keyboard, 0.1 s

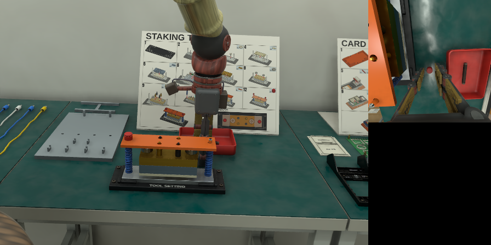R 61 418 794, -1 100 1, 1 -1 100, 32. Camera 1246, 2 39 92, 100 -4 0

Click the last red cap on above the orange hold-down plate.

-
